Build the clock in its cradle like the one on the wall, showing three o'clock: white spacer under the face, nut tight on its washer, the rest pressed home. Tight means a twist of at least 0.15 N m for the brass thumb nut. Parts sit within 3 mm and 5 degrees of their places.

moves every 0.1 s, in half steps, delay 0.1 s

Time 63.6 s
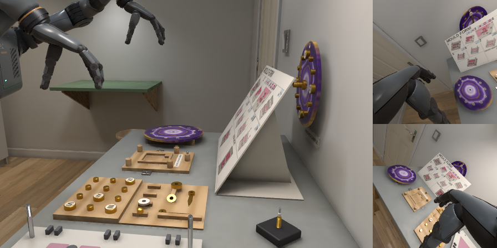C514 R431526426500600500598500522096t517487622i529606624m506607625r482607621e347541404 L461499529500600500403500476096t517513622i529394623m506393625r482393621e384472592

hold
Rm500498500
Rm500481499r501490501
Rm500456486r504458495
Ri500499500m500446464r505437468
Rm500460458r503450449
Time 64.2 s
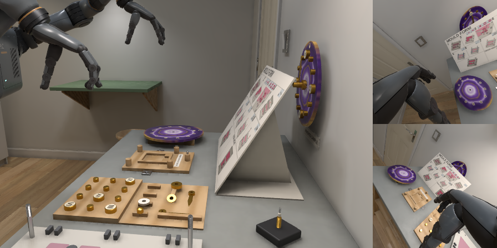C514 R431526426500600500598500522085t517487622i529606624m506572616r485576620e347541404 L461499529500600500403500476096t517513622i529394623m506393625r482393621e384472592

Rm500483470r501479455
hold
Rm500499494r500500492
Rm500500496
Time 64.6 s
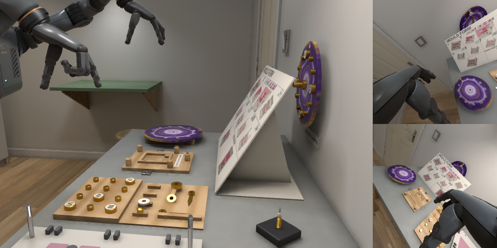C514 R431526426500600500598500522071t517487622i529605624m506544579r487540568e347541404 L461499529500600500403500476096t517513622i529394623m506393625r482393621e384472592

Rm500500497r500500499 B500500497
B500500489
B500500478
L500500497 B500500466
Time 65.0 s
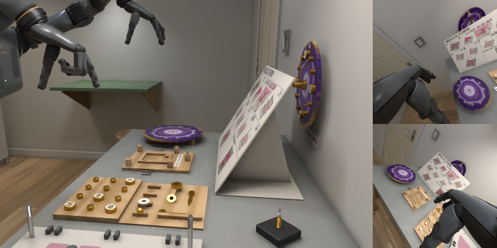C514 R430525424500600500598500520071t517487622i529605624m506544575r487540567e346541403 L461499526500600500402500478096t517513622i529394623m506393625r482393621e385472591

R498500496 B500500456
B500500448
R497500497 L498498496 B500500441
B500500434
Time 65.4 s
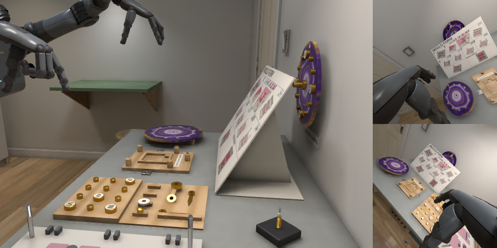C514 R415526408500600500600500507071t517487622i529605624m506544575r487540567e332541400 L461499505500600500400500492096t517513622i529394623m506393625r482393621e393472581

B500500428
R498500499 B500500424
B500500422
B500500420
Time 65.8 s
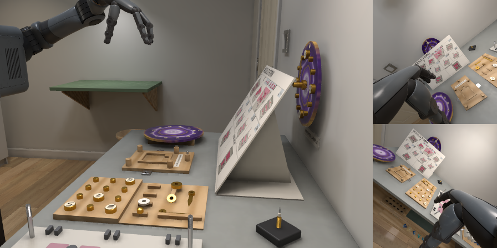C514 R389526387500600500599500485071t517487622i529605624m506544575r487540567e306541398 L455499471500600500401500514096t517513622i529394623m506393625r482393621e405472562

B500500420
B500500423
B500500427
B500500432
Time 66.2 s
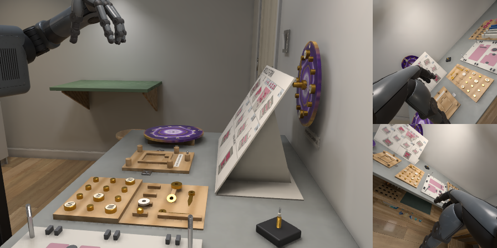C514 R355526372500600500592500462071t517487622i529605624m506544575r487540567e278541402 L439499438500600500407500537096t517513622i529394623m506393625r482393621e413472538

B500500437
B500500445
B500500454
B500500464
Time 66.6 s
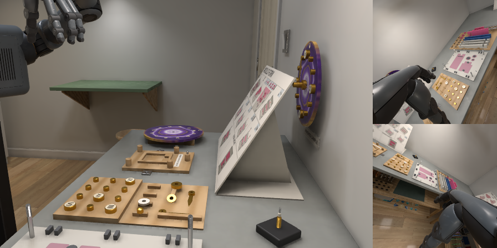C514 R328526366500600500584500445071t517487622i529605624m506544575r487540567e256541410 L423499416500600500415500553096t517513622i529394623m506393625r482393621e415472517

R503498503 L503500503 B500500474
B500500484
R504500501 L505500504 B501500495
R504500501 B507500508
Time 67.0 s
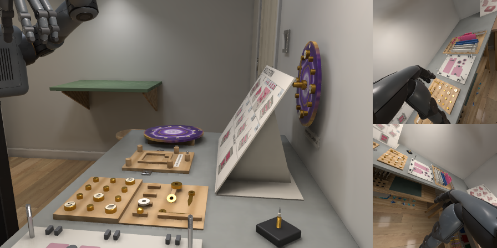C514 R317525365500600500580500440071t517487622i529605624m506544575r487540567e247541415 L415499408500600500419500559096t517513622i529394623m506393625r482393621e414472508

B518500523
L506504499 B530501539
R514502496 L513508497 B541502552
L516506500 B549503561
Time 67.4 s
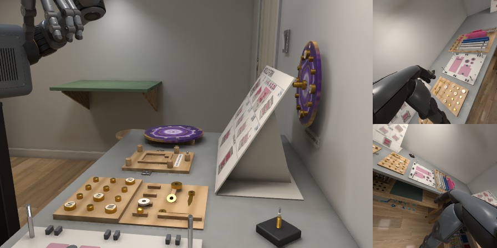C514 R337525361500600500584500446071t517487622i529605624m506544575r487540567e259541408 L431499412501600500415501553096t517513622i529394623m506393625r482393621e421472511

B556503567
B559504570
L500500503 B560504572
R500500503 B558504570
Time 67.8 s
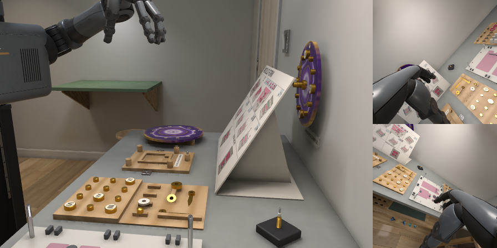C514 R391526358500600500594500465071t517487622i529605624m506544575r487540567e302541387 L473499427500600500406500534096t517513622i529394623m506393625r482393621e440472521

B554504564
B548503556
L493496502 B539502545
B529501532
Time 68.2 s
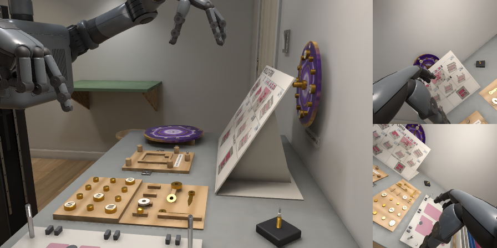C514 R441526365499600500599501483071t517487622i529605624m506544575r487540567e350541376 L507500449500600500401500515096t517513622i529394623m506393625r482393621e457472535

L490494497 B517501520
R490498497
L490496497
hold
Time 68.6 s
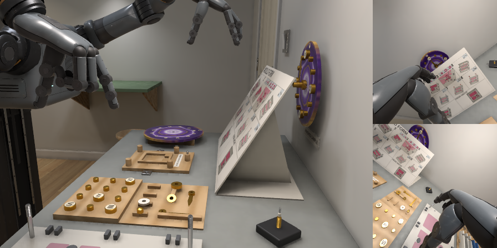C514 R453526368499600500599501488071t517487622i529605624m506544575r487540567e366541374 L515500455500600500401500510096t517513622i529394623m506393625r482393621e463472540

R497498500
hold
hold
hold
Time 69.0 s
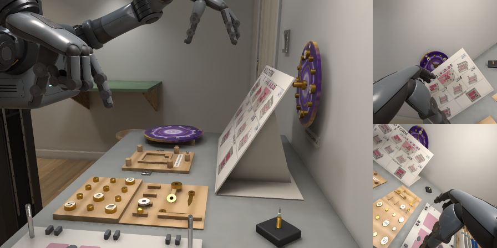C514 R452526367500600500599500488071t517487622i529605624m506544575r487540567e365541375 L514499454500600500401500510096t517513622i529394623m506393625r482393621e463472540

hold
hold
hold
R531512500t500504501i499491501 L496520533500498500500t500497501i500503501m500504500r500504500
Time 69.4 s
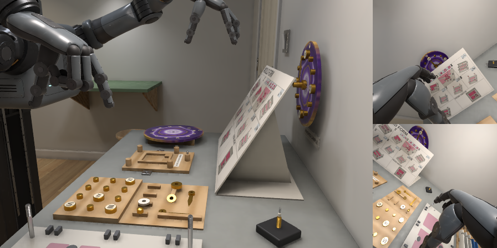C514 R452525368500600500599500488071t517487622i529605624m506544575r487540567e365541375 L514499455500600500401500510096t517513622i529394623m506393625r482393621e463472540

R562526499t500509502i499486502 L491540568t500491502i499509501m500509500r501510500
R583534503498500499500t500510501i499485497 L491552591500496500500t500495501i500503501m500501500r500505500
R593538503500500497500t500512500i499487491 L489558599499494502500t500478503i499511502m500507500r500505500
R597542501t500511495i499488486 L486560600500492503500t500497500i500504500m500504500r500503500
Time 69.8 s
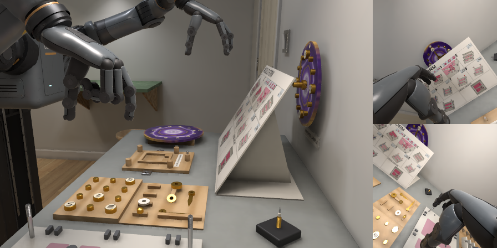C514 R466531367500600500599500489052t517497624i527588623m506544575r487540567e370538372 L512508469501600500400501508090t517505624i528399625m506398625r483400621e464475554

R597542499499500494500t500512488i499489488 L485558598500492503500m500505500
R598542497t500512485i499490493 L486558600502492501500t500499500i500499500m500502500
R598542500t500511489i500497498 L488560601502492501500t501479500i499509501m500507500r500501500
R598544500498500496500t500511495i500496500 L488560601502492501500t500496500i500502500m500502500
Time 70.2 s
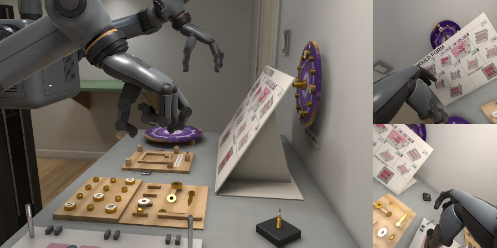C514 R487541367501600500599499488029t517514611i526573609m506544575r487540567e381534370 L509521491501600500400501502077t517498625i528405626m506404625r483403621e459480575

R598544500498500493500t500501501i500496499m500500499 L486560600500492503500t500509499i500497499m500499500
R597544501t501508498i499486495m500500497r500500498 L486560600499492502500
R597544501499500494500t500502499i500499500m500499500r500500499 L486558600500492500500m500498500
R597546501t501506497i500496499m500499500 L486558600502492501500t500503499
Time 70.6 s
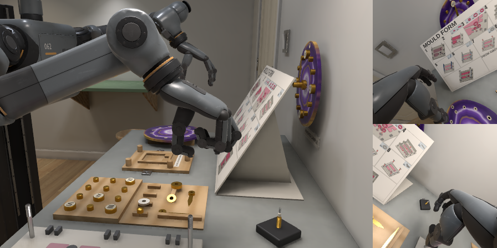C514 R508550366504600500599496488016t518522608i526564606m506544573r487540566e396534371 L506535513501600499400500496080t517501624i528405625m506405625r483404621e449485593

R597546501498500496500t500499500i501506502m500500501r500500501 L486560600502492501500
R595548500498500496500 L486560600500492500500
R591548499498500496500 L486556597500494500500
R576546502 L487548582500496500500
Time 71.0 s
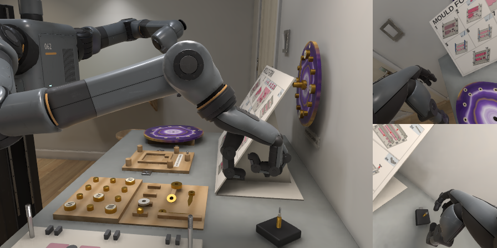C514 R529561365505600500599495488017t518523607i526569608m506544574r487540566e414535378 L503548535501600500401501490082t517503623i528404625m506404625r483404621e433487607

R556540501498502496500 L490538564
R530536501 L495520535502498501500
R510530500
R501518498 L498500499
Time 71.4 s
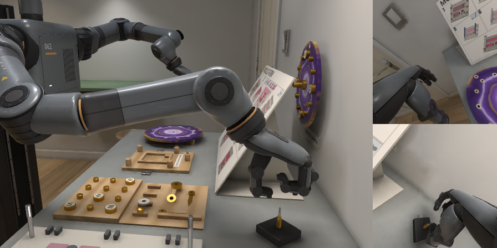C514 R539569366507600499599493487018t518522607i526570609m506544574r487540566e425535386 L502555547500600500401500488082t517503623i528404625m506404625r483404621e422486612

hold
L500500500
R499500502
R498504499t500503500i500498500
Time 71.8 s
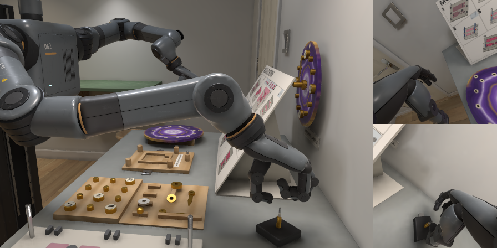C514 R538571365507600499599493487018t518522607i526570609m506544574r487540566e425536386 L502555547500600501401500488082t517503623i528404625m506404625r483404621e423486612

R498526496t500505500i500496500
R498550493i500496500
R499552494i500496500
R501538498i500496500
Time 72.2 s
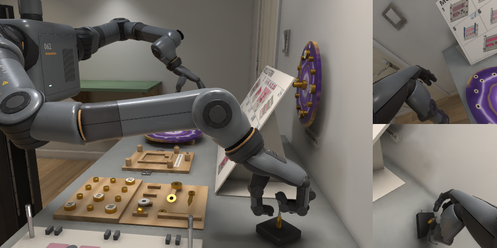C514 R538578364507600499599493487012t518527607i526566608m506544574r487540566e424538387 L502555547500600501401500488082t517503623i528404625m506404625r483404621e423486612

R499522502t500502500i500496500
R500510500t500502500i500496500
Rt500503500i500496500
Rt500503500i500496500
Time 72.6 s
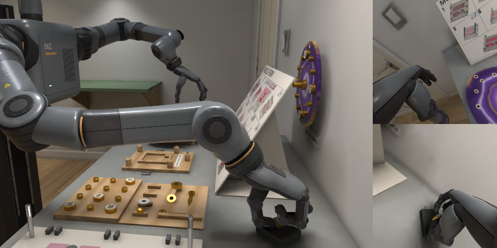C514 R538582364507600499599493487007t518529608i525561609m506544574r487540566e424539388 L502555547500600501401500488082t517503623i528404625m506404625r483404621e423486612

Rt499503500i499496500
Rt499503500i499496500
Rt500503500i500495500
R497498500t500504500i499495500
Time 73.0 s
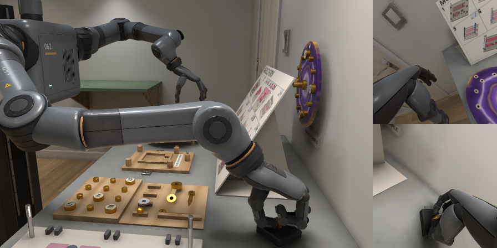C514 R538582364507600499599493487001t517532608i525556609m506544574r487540566e425539388 L502555547500600501401500488082t517503623i528404625m506404625r483404621e423486612

R498488499t500504500i499495500
R500474500t500500499i500499499
R500458500t501503498i500497498m500500499r500500499
R495450503t502506496i500495496m500500497r500500497
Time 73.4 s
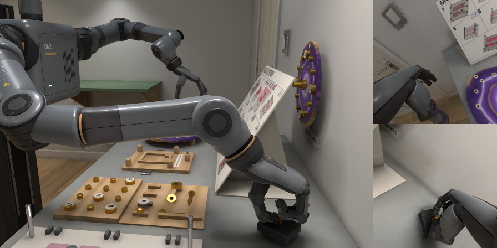C514 R538579364507600499599493487000t517534608i524553609m506544574r487540566e424539388 L502555546500600501401500488082t517503623i528404625m506404625r483404621e423486612

R475444515500502500500t502507496i500494496
R450442526500508500500t501508497i499493496m500500497r500500497
R427440536500512500500m500500497r500500497
R414440546502516501500t502508497m500500497r500500497
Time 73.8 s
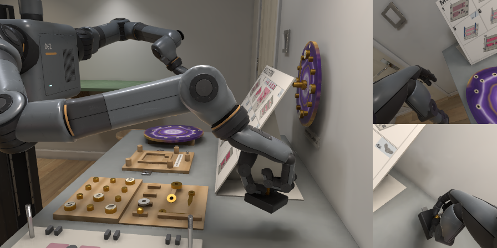C514 R531566369508600498598492484000t516535607i524553609m506544571r487540563e418538383 L502555547500600501401500488082t517503623i528404625m506404625r483404621e423486612

R412448560502520501500m500500497r500500497
R418460575502520501500e444510483
R422470586502522501500m500500497r500501497
R426478592502524501500
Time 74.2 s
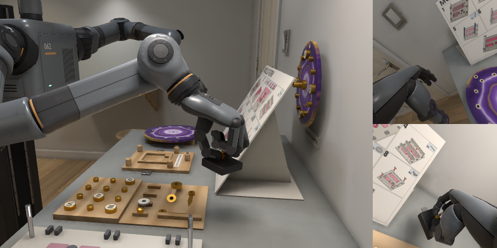C514 R513556383508600497595492470000t516535607i524553609m506544567r487540559e404541377 L502555547500600501401500488082t517503623i528404625m506404625r483404621e423486612

R431486598502524501500m500500497
R435490602502524501500m500501498r500501499
R443492605500524503500
R447496609500524503500
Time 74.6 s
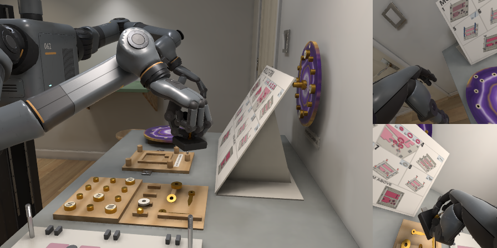C514 R498553404508600496588492453000t516535607i524553609m506545564r487542557e400546379 L502555547500600501401500488082t517503623i528404625m506404625r483404621e423486612

R455500613502524501500
R464502615502524501500e568508540
R475502614502520501500e584434498
R484504605500516503500e595362469
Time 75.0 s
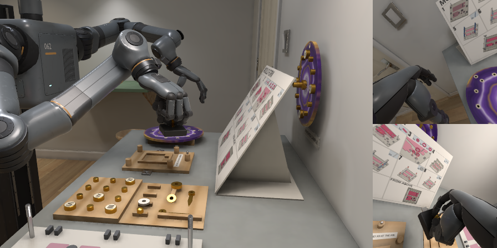C514 R490553429507600496578492438000t516535607i524553609m506545564r487542557e411549386 L502555547500600501401500488082t517503623i528404625m506404625r483404621e423486612

R500510595500516503500e603348494
R521510597500518503500e609378540
R537506594502516501500e598414567
R537502584500510500500e574446571
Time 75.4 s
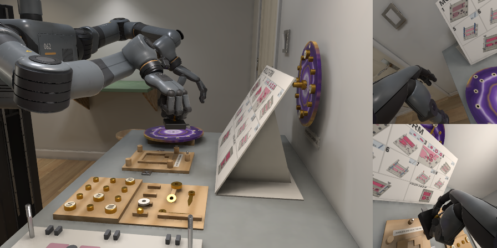C514 R492554451505600494570492429000t516535607i524553609m506545564r487542557e433521387 L501555546500600501401500488082t517503623i528404625m506404625r483404621e423486612

R526500557500506500500e545470552
R510498523e518486522
hold
hold
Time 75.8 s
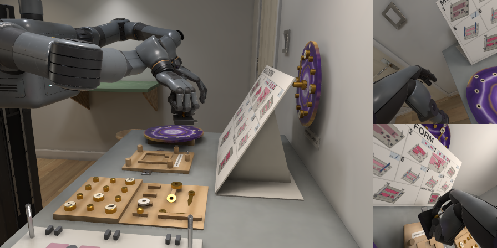C514 R496554461505600494566492426000t516535607i524553609m506545564r487542557e445514398 L502555547500600500401500488082t517503623i528404625m506404625r483404621e423486612

hold
B496500498
B483500492
B468500486
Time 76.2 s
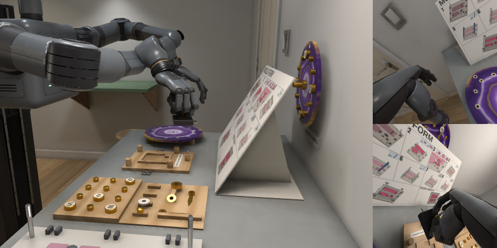C514 R495555460505600494566492425000t516535607i524553609m506545564r487542557e443513398 L502555546500600500401500489082t517503623i528404625m506404625r483404621e423486612

B459500486
B460500489
L496498505498500499500 B469500492
L509506502 B485499499
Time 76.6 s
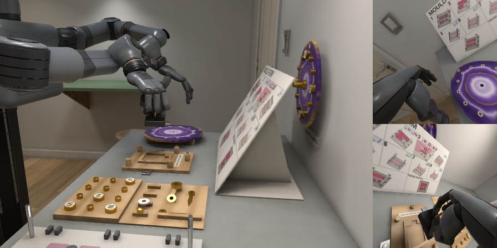C514 R474554454505600494561492421000t516535607i524553609m506545564r487542557e422513396 L486554539501600500400501495082t517503623i528404625m506404625r483404621e414486610

hold
hold
hold
hold
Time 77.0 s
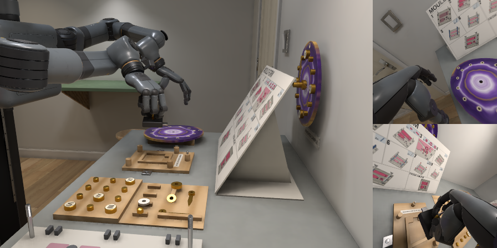C514 R475555456504600494562493422000t516535607i524553609m506545564r487542557e418514397 L486555541500600500400500494082t517503623i528404625m506404625r483404621e410486611

hold
hold
hold
R503502500
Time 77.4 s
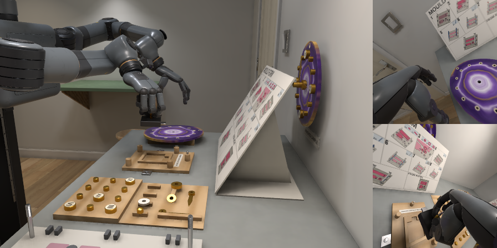C514 R474554455505600494561492421000t516535607i524553609m506545564r487542557e418513396 L485555540500600500400500495082t517503623i528404625m506404625r483404621e411486611

hold
R497502500 B500500500
R500530497498508496500i499492495r500501499e503502505
R504564495495518493500e510500513
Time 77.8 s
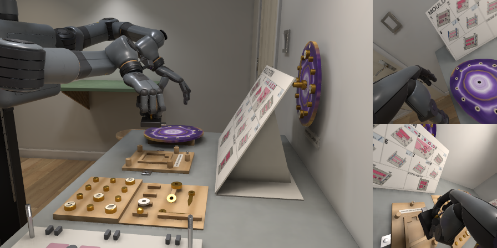C514 R474555455505600494561492421000t516535607i524553609m506545564r487542557e418514396 L485555540500600500400500495082t517503623i528404625m506404625r483404621e411486611

R507576495495522493500e516492521
R504572495495522493500e518486522
R501556496497514495500e516484521
R500538497e511484514
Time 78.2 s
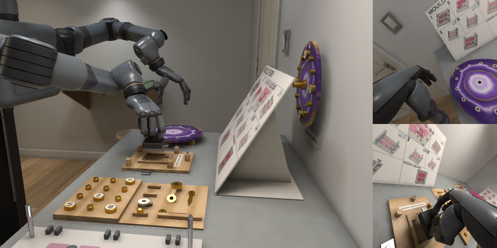C514 R475572454508599489547486413000t516535607i524553609m506545564r486543556e421512400 L485555540500600500400500495082t517503623i528404625m506404625r483404621e411486611

R498518499t503507497e503488503
hold
hold
hold
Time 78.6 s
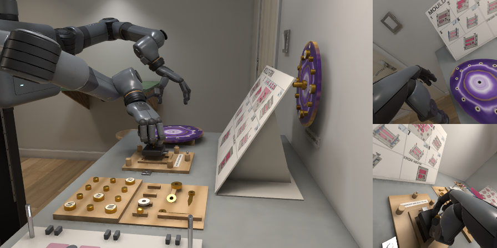C514 R475575453509599488546486413000t517535607i524553609m506545564r486543556e422510402 L485555540500600500400500495082t517503623i528404625m506404625r483404621e411486611

R501506498502498504500
R503512497504494508500
R503512497
R501508498502498501500
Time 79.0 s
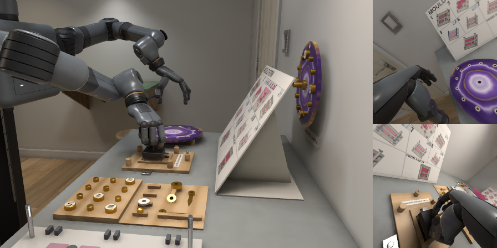C514 R475577453506599490549489414000t517535607i524553609m506545564r486543556e422510401 L485555540500600500400500495082t517503623i528404625m506404625r483404621e411486611

R500508500
R499510502
R499510502
R500510500
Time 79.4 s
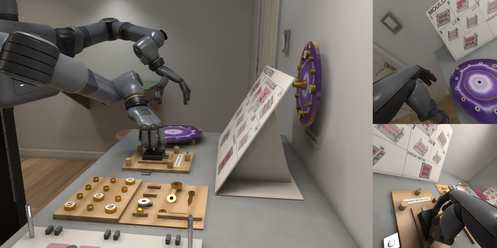C514 R475579453506599491549489414000t517535607i524553609m506545564r486543556e422511401 L485555540500600500400500495082t517503623i528404625m506404625r483404621e411486611

hold
hold
R500500500
Rt502505499i499494496m500500499
Rt502504499i500495497 L500504500
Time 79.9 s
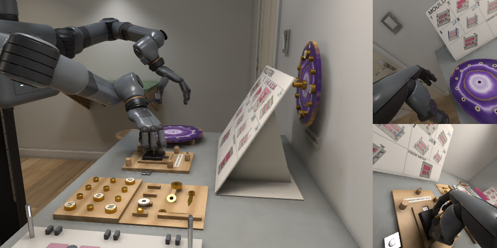C514 R475580453506599491550489414000t517535607i524553609m506545564r486543556e422512401 L485555540500600500400500495082t517503623i528404625m506404625r483404621e411486611

Rt501501500i500498499m500500501 L500528497496496499500
Rt500500499i500501500m500500501 L501556496490492500500
Rt500499500i500502500 L501576496487488500500
R500498500t500498500i500502500 L501582496486488499500
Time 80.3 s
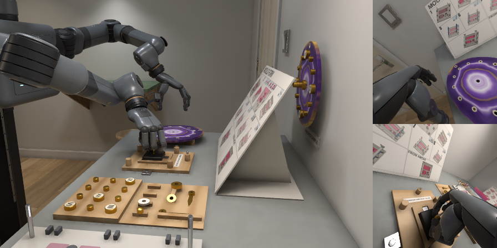C514 R475580453506599491550489414000t517534608i524553609m506545564r486543556e422512401 L485563540500600495400500491082t517503623i528404625m506404625r483404621e412488611

R500486500t500497500i500503500 L501570496488490498500
R498470499t500494500i501507500m500500501r500499502 L500550497493494499500
R498452499t500490501i501513500m500499505r500499505e501466496 L498534499
R501442493500498500500t500489501i501514500m500500506r500499505e501440493 L497526500
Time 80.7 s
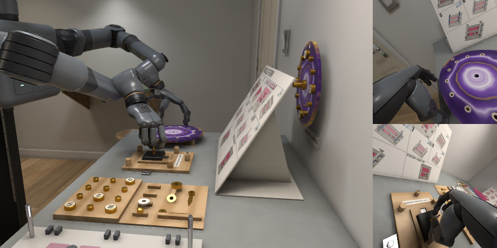C514 R475575453506599491550489414006t517529608i525559609m506545565r486542557e421511400 L486577539501599488401499485082t517503623i528404625m506404625r483404621e416494610

R501454467502486501500t500494500m500500506r500499505e476444463 L500514500
R500476436502472504500m500500505r500499505e447458431
R501494413503456503500m500499504r500499505e418470410
R502504406503446503500e398484407
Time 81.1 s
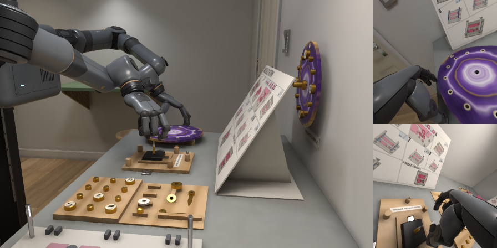C514 R475567444506600493562491422020t517521608i526571609m506544573r487541564e416500393 L486580539501599488401500485082t517503623i528404625m506404625r483404621e417495610

R499508412502442504500m500500502 L498500499
R500510420502442504500
R502510424503442505500
R503514423503442505500
